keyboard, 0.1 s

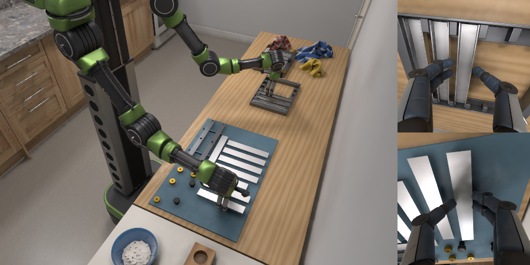R 105 1011 658, -1 100 0, -47 0 -89, 27, tips 0 -22 145, 12 22 146, -12 22 146. L 411 1011 1387, -6 99 -10, 45 12 88, 36, tips 0 26 145, 12 -26 147, -12 -28 147. Base. Camera 1904, 0 69 72, 100 0 0

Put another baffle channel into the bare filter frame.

R> d3 r12 w8 i1 l2 x14 L> a4 r12 s8 k2 j1 z6
